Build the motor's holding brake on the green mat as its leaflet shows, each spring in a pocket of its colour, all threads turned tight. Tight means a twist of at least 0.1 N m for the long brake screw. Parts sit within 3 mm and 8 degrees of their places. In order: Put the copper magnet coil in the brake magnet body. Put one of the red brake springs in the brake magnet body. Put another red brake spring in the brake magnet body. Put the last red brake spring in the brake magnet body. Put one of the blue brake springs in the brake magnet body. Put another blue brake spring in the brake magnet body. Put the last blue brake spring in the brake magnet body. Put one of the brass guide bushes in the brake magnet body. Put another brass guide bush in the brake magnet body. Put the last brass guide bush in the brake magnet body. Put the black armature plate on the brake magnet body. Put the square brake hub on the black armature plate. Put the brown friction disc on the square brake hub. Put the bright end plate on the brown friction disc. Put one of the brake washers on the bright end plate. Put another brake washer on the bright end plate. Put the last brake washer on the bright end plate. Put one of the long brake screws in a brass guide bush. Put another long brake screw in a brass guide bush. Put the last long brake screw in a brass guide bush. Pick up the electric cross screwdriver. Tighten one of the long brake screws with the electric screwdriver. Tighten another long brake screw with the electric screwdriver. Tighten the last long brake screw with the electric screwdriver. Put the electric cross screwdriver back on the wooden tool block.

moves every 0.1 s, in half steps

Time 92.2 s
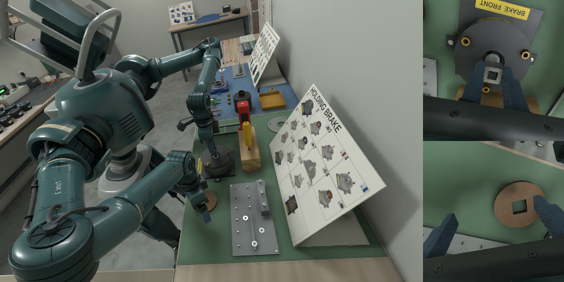C540 R460645343500600500454500589104e434561278 L472636399500600500505500600024e485567471

L500512500
L500510500
L500506500
L500504500
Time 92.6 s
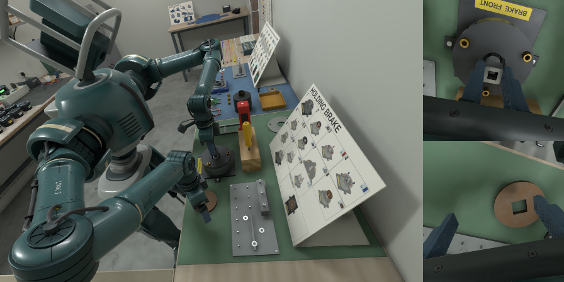C540 R460645343500600500454500589104e434561278 L472638399501600500505500600024e485568471

hold
hold
hold
R501506512498500499496 L500508500
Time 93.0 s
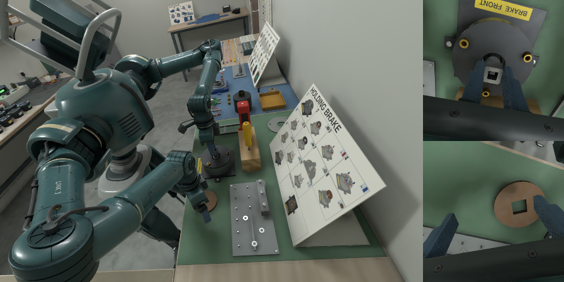C540 R460645343500600500454500589103e434561278 L472639399501600500505500600024e485568471

R503514526 L500518500
R505522542 L500522500
R506530554497498501500 L500518500
R504536544 L500512500
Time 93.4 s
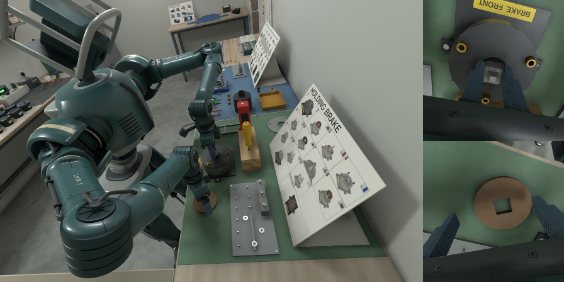C540 R461651353500600498453502588100e444564286 L472643398501600500505500600024e486571471

R503538526
R500534509 L500502500
R499524502
R500512500
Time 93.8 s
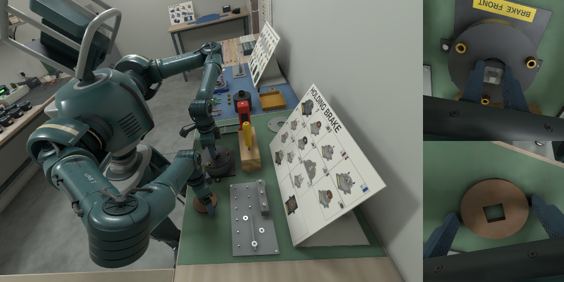C540 R462657355500600498453502588100e448568290 L472643399501600500505500600024e486571471

hold
hold
R500500500
R500500500500500500460 L500502500500500500510
R500500500500500500460
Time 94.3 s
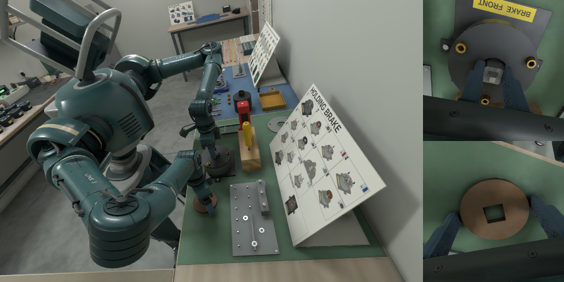C540 R462658355501600498453502588093e448569290 L472643398501600499505500600029e486571471

R500500500500500500460
R500500500500500500460
R500498500500500500490 L500498500
R500484500500500500490 L500484500
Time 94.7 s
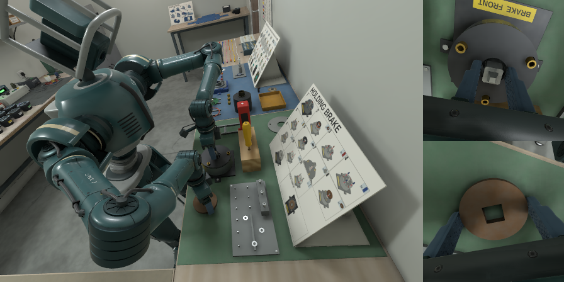C540 R462657355500600498453502588087e448569290 L472643398500600500505500600034e486571471

R501466503500502500490e496476498 L500470504501500498520
R505442513500506500500e500460504 L502470529
R511424532500510500500 L506476558500500500500
R520432560500520500500 L508488586
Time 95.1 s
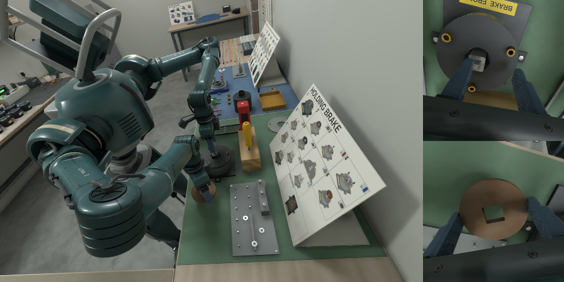C540 R463644360501600499458501591087e448561291 L472637407501600500505500600054e484567478

R527452583500530500500 L509500604
R531466599500534500500 L510506611
R533472604500534500500e557488595 L510506611e432498607
R534476602500534500500e547488597 L510506611e425498604
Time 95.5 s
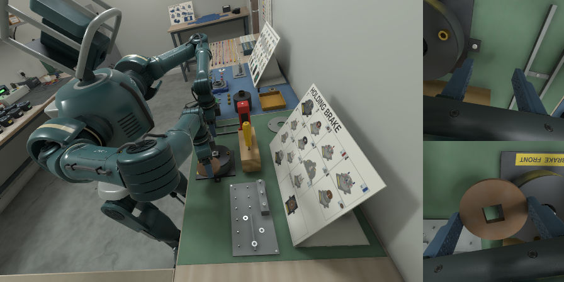C540 R469637379500600498479502598087e460558309 L474638428501600499505500600054e472567502

R534478598501534498500 L513508608e415506595
R527486583501530498500 L528508600e419508579
R520498565501522498500 L549508585
R512512536501512498500 L577508552
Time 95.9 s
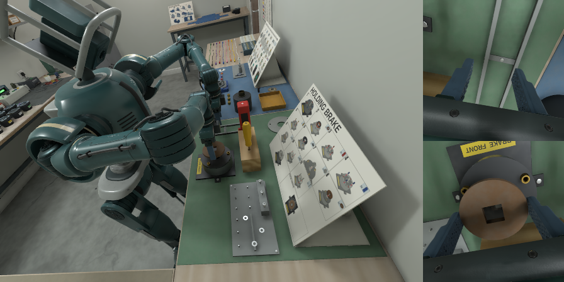C540 R474635398501600499502501600087e466557326 L482640451501600499505501600054e454569519

R504518511 L597508519501500503500
R503514499 L606506490
L608506478
L608508473e559494441
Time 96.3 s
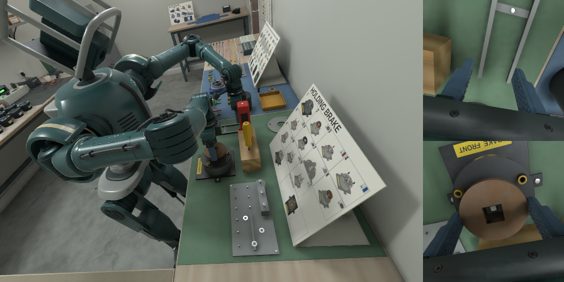C540 R475637399501600499503501600087e467559328 L505641449499600499505501600054e463569512

L608506472501498498500
L608504472
L606506472
L607506471
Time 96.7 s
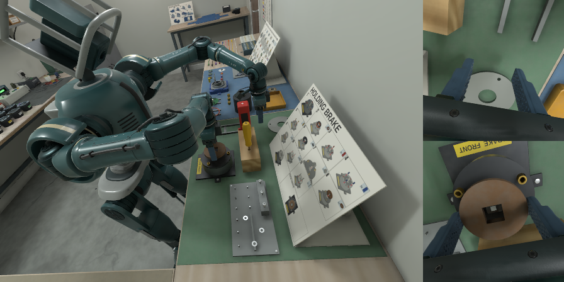C540 R475637399501600499503501600087e467559328 L529642444500600500504500600054e475570497

L604506472
L592506475
L574504479
L553504485
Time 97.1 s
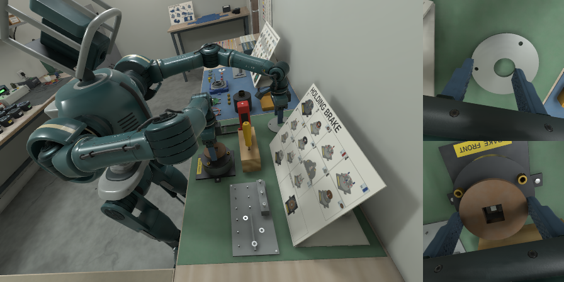C540 R475637399501600499503501600087e467559328 L547643439500600500504500600054e483574480

L533502491
L513502495
L504500497
hold
hold
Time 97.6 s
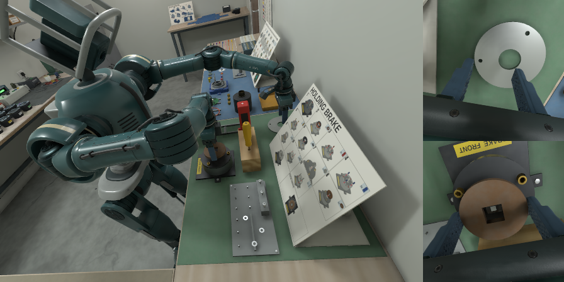C540 R475637399501600499503501600087e467559328 L550644438500600500504500600054e485575474

R500502500498500504500
R499506502495500506500
R499508502492500507500
R499510502491500509500
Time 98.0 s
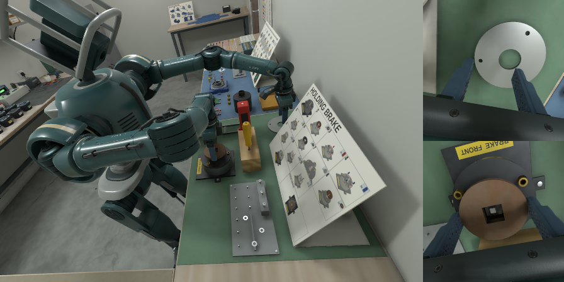C540 R474638399496600495503506600087e467560330 L550644438500600500504500600054e485575474

R502508501494500508500
R502506501496500505500
R500506500
R500504500499500502500
